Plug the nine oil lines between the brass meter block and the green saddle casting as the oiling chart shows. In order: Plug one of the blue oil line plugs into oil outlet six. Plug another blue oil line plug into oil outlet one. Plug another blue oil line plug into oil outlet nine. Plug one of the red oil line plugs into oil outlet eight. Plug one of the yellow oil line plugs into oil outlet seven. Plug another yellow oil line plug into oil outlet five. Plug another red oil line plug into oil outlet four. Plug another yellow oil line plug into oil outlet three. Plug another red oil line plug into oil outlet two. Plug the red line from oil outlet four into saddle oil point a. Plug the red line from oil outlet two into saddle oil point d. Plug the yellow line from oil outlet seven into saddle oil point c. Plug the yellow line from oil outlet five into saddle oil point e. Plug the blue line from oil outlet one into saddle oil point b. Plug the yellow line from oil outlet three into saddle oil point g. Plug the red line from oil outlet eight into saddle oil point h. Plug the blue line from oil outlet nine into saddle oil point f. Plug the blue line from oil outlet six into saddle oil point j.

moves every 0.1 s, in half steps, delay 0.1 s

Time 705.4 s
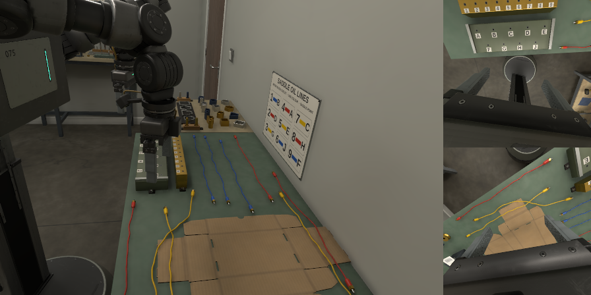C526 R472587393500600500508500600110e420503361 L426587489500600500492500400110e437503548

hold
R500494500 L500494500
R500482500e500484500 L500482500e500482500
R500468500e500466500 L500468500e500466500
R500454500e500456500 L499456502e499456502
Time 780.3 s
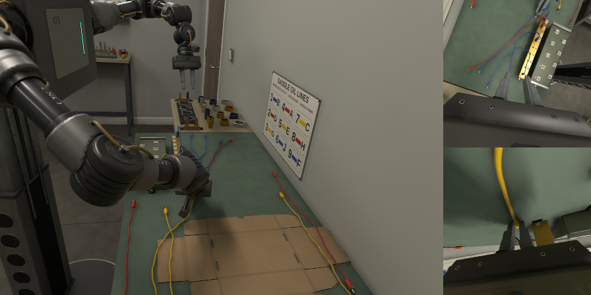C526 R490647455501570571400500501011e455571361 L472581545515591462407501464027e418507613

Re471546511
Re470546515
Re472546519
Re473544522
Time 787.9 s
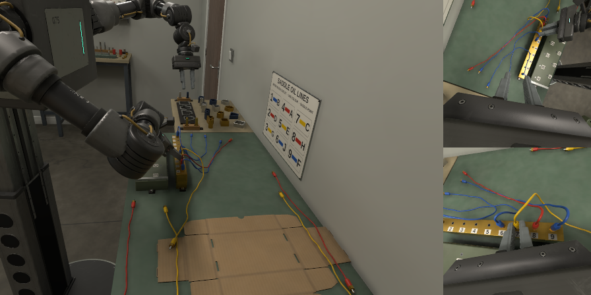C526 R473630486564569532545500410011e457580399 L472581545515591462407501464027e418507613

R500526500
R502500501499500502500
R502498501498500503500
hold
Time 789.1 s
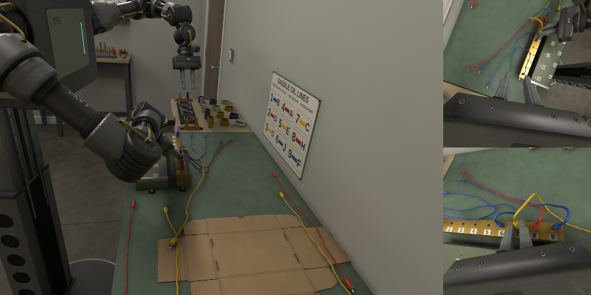C526 R474631486563571531544500410011e455583398 L472581545515591462407500464027e418507613

R498498499500500500508
hold
hold
R487484497
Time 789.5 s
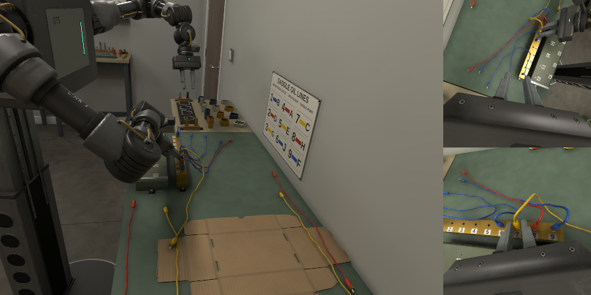C526 R473630486563571531544500410019e455583398 L472581545515591462407501464027e418507613

R471458492500498500500
R467432490506500502508e359620499
R479408494518504506500
R496426499533510516500
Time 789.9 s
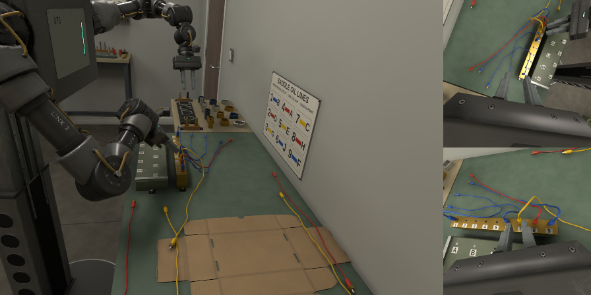C526 R468620485562571534545504411019e436600398 L473581545515591462407500464027e418507613

R506480505554518532500
R515514507556520539500e460516479
R516520492540518536500e446516536
R505520481527516534500e458510566
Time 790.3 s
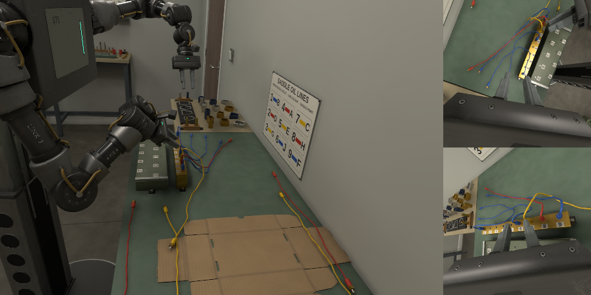C526 R470616485550569552528544415027e415611401 L472581545515591462407500464027e418507613

R496522479521514532500e514494511
R496522479517514534500e556486455
R502524466515518540500e593466408
R505526448513522548500e603450388
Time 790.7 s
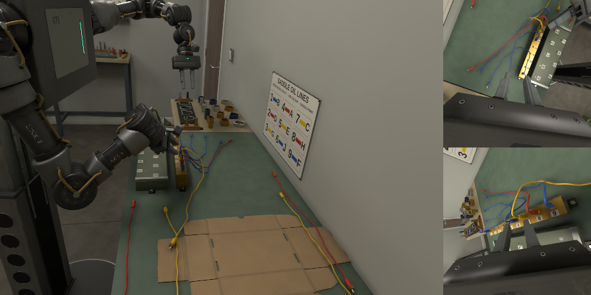C526 R469620481539572558505561421027e415611403 L472581545515591462407501464027e418507613

R507526437512526555500e588444394
R502518426509534563500e580434398
R498512412504544569500e578420391
R498506405500548571500e569410389
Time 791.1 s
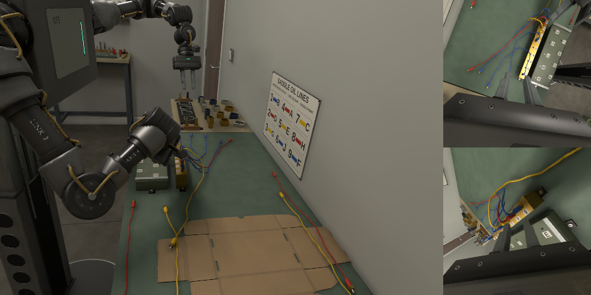C526 R470625466520579557460560431027e434600381 L473581545515591462407500464027e418507613

R499504400497550569500e555406394
R501502399494554566500e541406402
R498504399492554565500e528408413
R497510409491546554500e512424426
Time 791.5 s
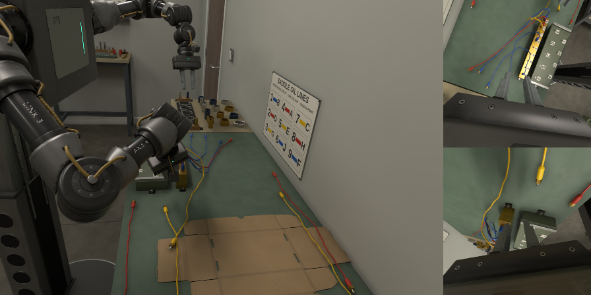C526 R470626445499586552414526455027e446581359 L473581545515591462407500464027e418507613

R500516416491538541500e501442440
R501522437494522523500e495462455
R503526457497508510500e489482471
R505520474
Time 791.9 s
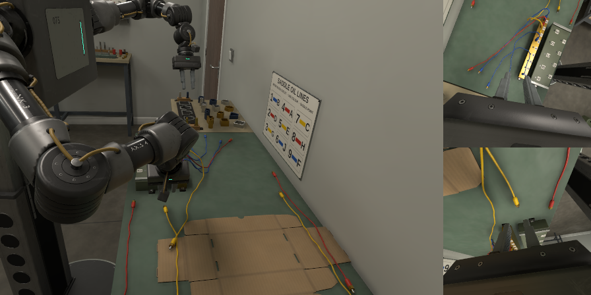C526 R470630430489587549403501476027e447568345 L472581545515591462407501464027e418507613

R503512487
hold
hold
R500500500
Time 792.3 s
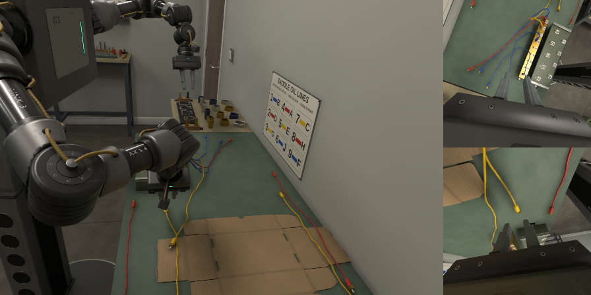C526 R470632427488587548403500476027e445568344 L472581545515591462407500464027e418507613

hold
R500502500503500500500
R498510503509498502500
R495520506515494504500
R493528512521492506500
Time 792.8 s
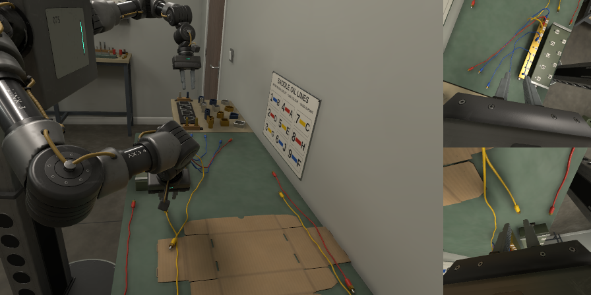C526 R470633427488585551403500475027e444568343 L472581545515591462407500464027e418507613

R493534515524492508500
R493542515525492507500
R493546512522494504500
R494538508513496503500
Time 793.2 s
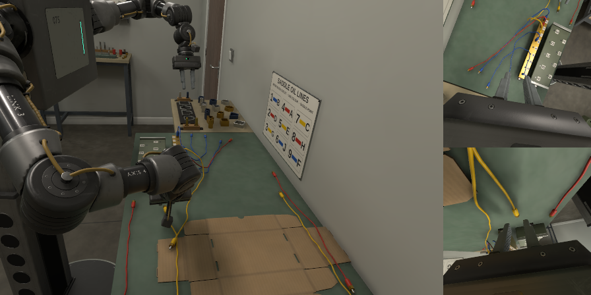C526 R469640430480575563405500469027e441574344 L472581545515591462407501464027e418507613

R498526503
R500514503
R499508502
hold
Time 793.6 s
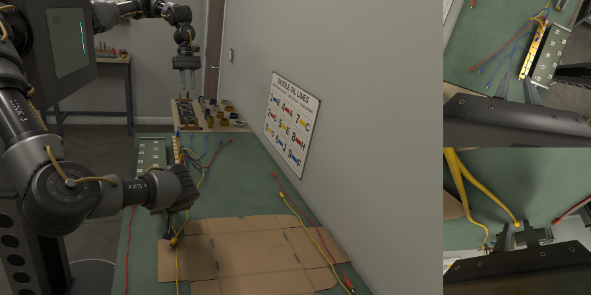C526 R468647431477571567405501468027e440577347 L472581545515591462407501464027e418507613

hold
R500500500500500500473
hold
hold
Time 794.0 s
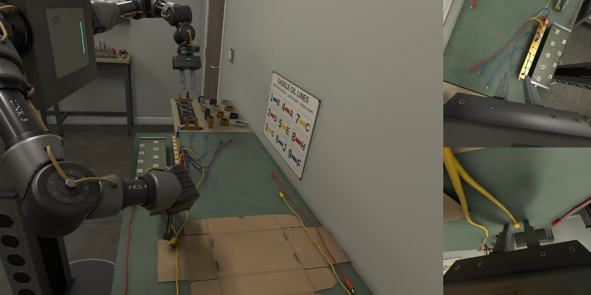C526 R468647431478571567405501468025e440578347 L472581545515591462407501464027e418507613

hold
hold
hold
hold
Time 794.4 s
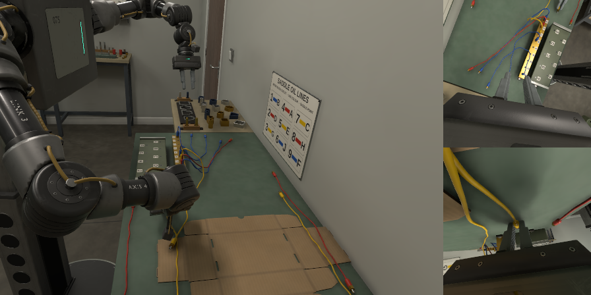C526 R468647432478571567405501468010e440578347 L472581545515591462407501464027e418507613

hold
hold
R500464500
R499428504501498496500
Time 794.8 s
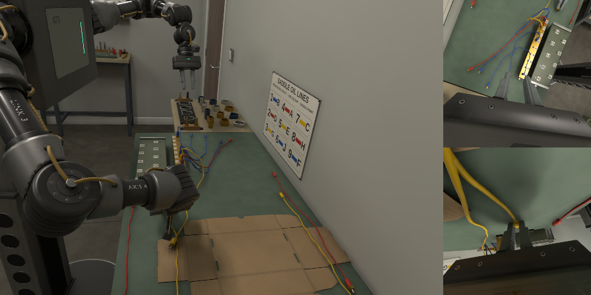C526 R468647432477571567405500468010e440578347 L472581545515591462407500464027e418507613

R495414526501484473500
R488422551502470448500
R486438570502460433500
R486456576500456429500
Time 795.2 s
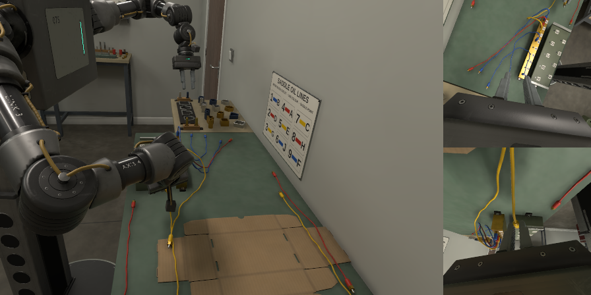C526 R467629439487575565415525454010e441573343 L472581545515591462407501464027e418507613

R485464577495454428500
R486466576493454428500
R485464575488454427500
R485464575484454429500
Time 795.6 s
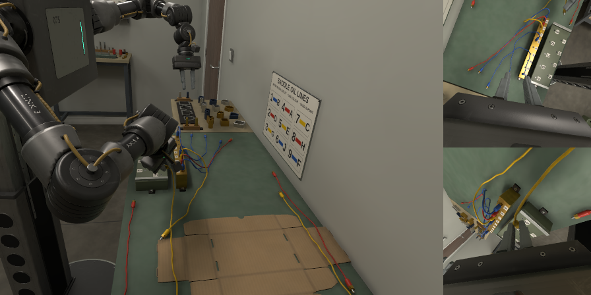C526 R464621456508579560461558429010e447574352 L472581545515591462407500464027e418507613

R485464575480454431500
R485464577476452430500e570470621
R485464577473454431500e589420646
R485462577469454433500e597362685
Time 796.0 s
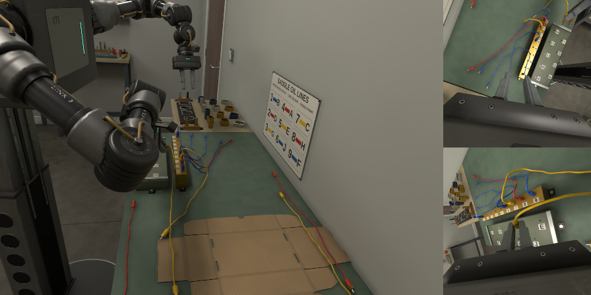C526 R460613472529578555520551416010e460571373 L472581545515591462407501464027e418507613

R486466570467458438500e571326721
R488470567466462443500e523314744
R497496556470472457500e482372692
R507528546478482470500e470452613
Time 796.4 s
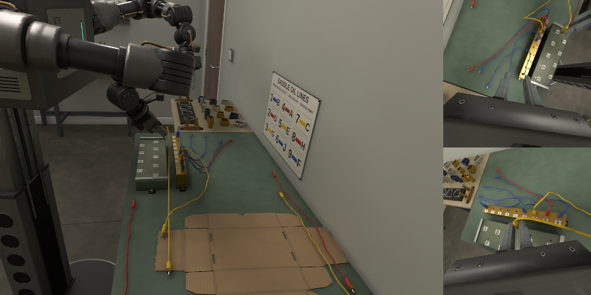C526 R457607488548572550562513422010e474538418 L473581545515591462407500464027e418507613

R509538530490492484500e483506548
R510528513e495522503
R506518502500500500500
R502510501
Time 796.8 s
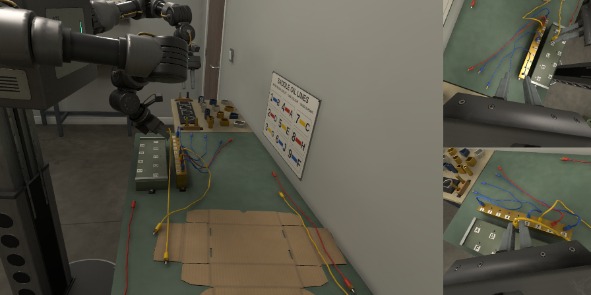C526 R459614494553571547566500425010e469534433 L472581545515591462407501464027e418507613

R498504503
hold
R500500500
hold
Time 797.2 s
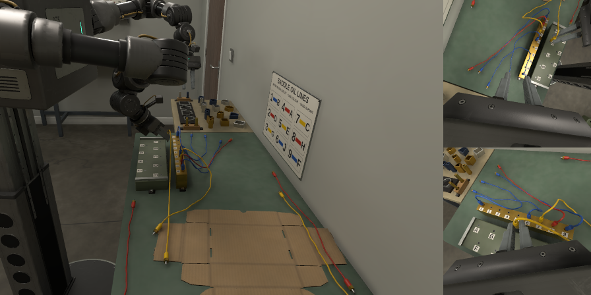C526 R459614494553571547566500425010e470535432 L472581545515591462407501464027e418507613

hold
hold
hold
hold
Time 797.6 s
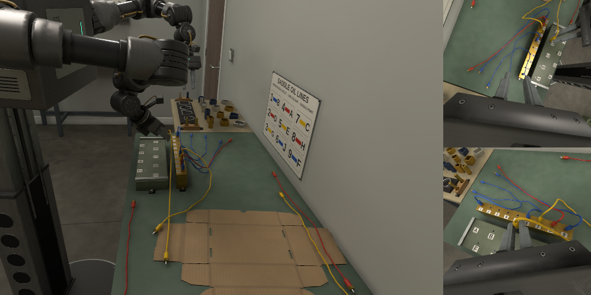C526 R460615494553571547566500425010e470535432 L473581545515591462407500464027e418507613

R511502511
R526504523e510522467
R538504530e512532456
R543510533
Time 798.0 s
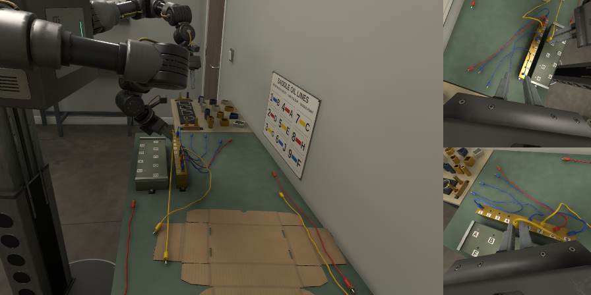C526 R463615498553571546566500425010e470537429 L472581545515591462407501464027e418507613

R533526529
R520542520
R508542509
R502536501e500530484
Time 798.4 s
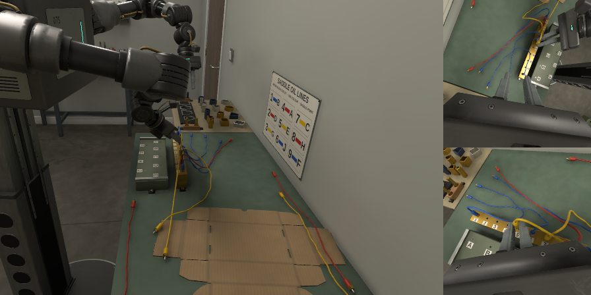C526 R470622503553571546566500425010e471542425 L472581545515591462407501464027e418507613

R498526499e498532483
R500516500e499522489
R500512500e501512493
R498510499
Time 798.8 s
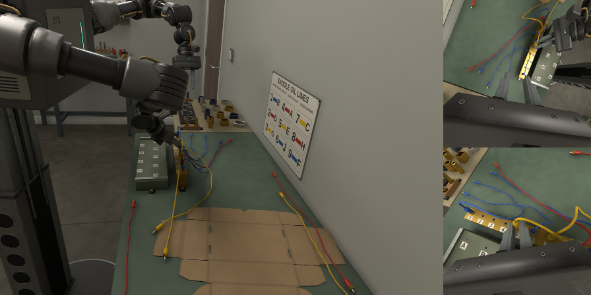C526 R470627503553571547566500425010e470548423 L472581545515591462407501464027e418507613

R498508499
R500506500
R500504500
hold
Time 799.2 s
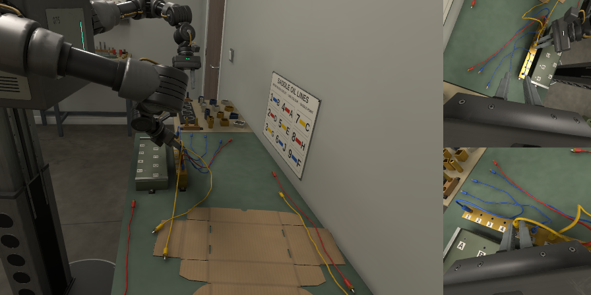C526 R470629503553571547566500425010e470549422 L472581545515591462407501464027e418507613

hold
hold
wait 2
R498506499
R498510499
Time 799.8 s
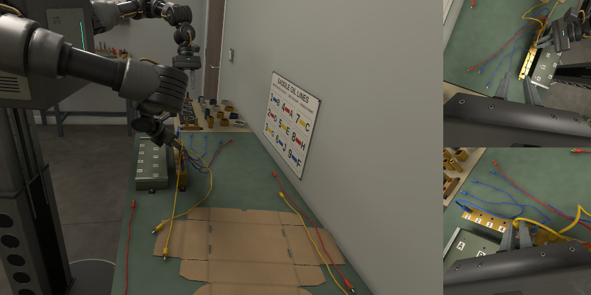C526 R470629503553570547566500425010e470549423 L472581545515591462407500464027e418507613

R498512499
R498512499
R498514499
R498518499e497518490
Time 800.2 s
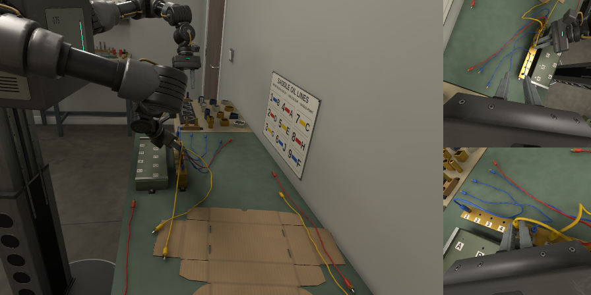C526 R470630503554570547566500425010e470549423 L472581545515591462407501464027e418507613

R498520499498498503500e495524486
R498520499e496520489
R498518499e497514495
R498522499
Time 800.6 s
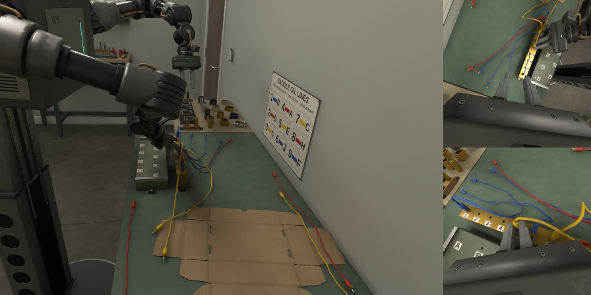C526 R470631503554569548566500425010e469552421 L472581545515591462407501464027e418507613

R498526499
R500502500498500503500
hold
hold
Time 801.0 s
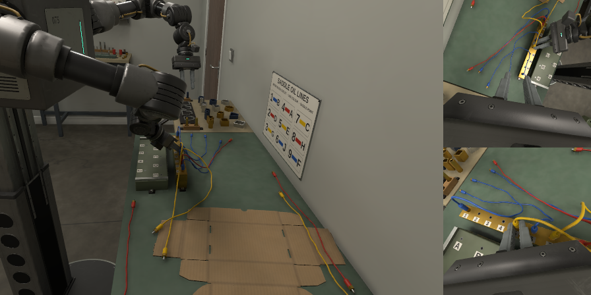C526 R470631503554570547566500425010e469553420 L472581545515591462407500464027e418507613

hold
hold
hold
R500500497498498503500
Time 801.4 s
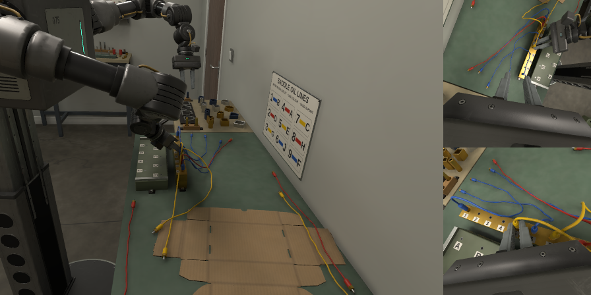C526 R470631503554570547566500425010e469553420 L472581545515591462407501464027e418507613

R498498499
hold
hold
hold
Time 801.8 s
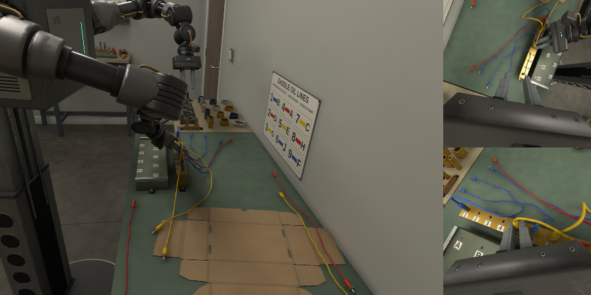C526 R470631503552571547567500426010e469553420 L473581545515591462407500464027e418507613

hold
R498498499500500500510
R498498499500500500509
hold
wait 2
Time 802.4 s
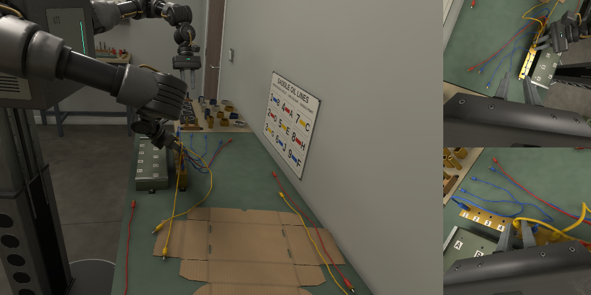C526 R470631503552571547567500426019e469553420 L472581545515591462407500464027e418507613

hold
R492484491
R477456477
R469428468503506505507
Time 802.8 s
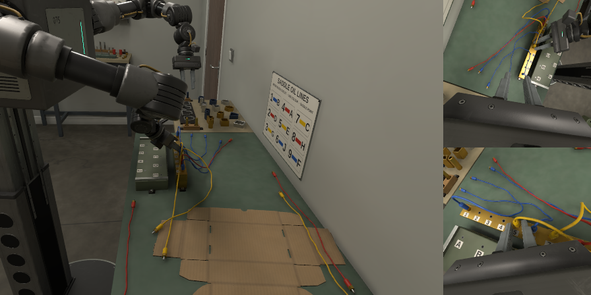C526 R469630502552571547567500426019e469553419 L472581545515591462407500464027e418507613

R473410463512514517500e501496486
R480426451518528532500e518458486
R484474436526542548500e521452453
R480510428528552558500e514490417
